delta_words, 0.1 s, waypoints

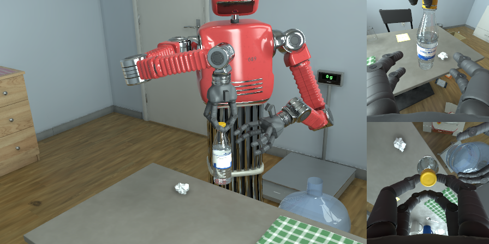R 101 504 1217, 0 100 0, 97 0 23, 24, tips 18 -19 146, 18 21 146, -18 3 145, -18 -6 145. L 189 595 1276, -86 32 -41, -43 0 90, 94, tips 18 55 146, 18 -55 147, -18 -55 147, -18 55 147. Camera 1521, -2 37 93, 100 6 0

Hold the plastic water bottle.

R right 1 up 1 tipaway 0 close 15t500531484i500458475m500461469r500538470 L left 1 away 1 cw 1 open 1t500500500i500500500m500500500r500500500
